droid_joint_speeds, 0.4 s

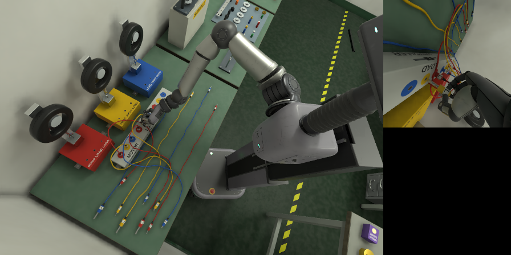R joints 109 39 25 105 -44 34 -100, 576 -137 101, 86 -17 -48, 15 99 -7, 1, tips 14 31 89, 15 51 91, 5 38 53, -8 36 47. Torso joints 815. Base. Camera 474 205 891, -15 -36 -92, -99 -2 17

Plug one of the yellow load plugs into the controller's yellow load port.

[-0.04, -0.01, 0.00, -0.03, -0.04, 0.00, 0.01, 1.00, 0.000, 0.000, 0.000, 0.000, 0.000, 0.000, 0.000, 0.000, 0.000, 0.000, 0.000, 0.000, 0.000, 0.000, 0.000, 0.000]
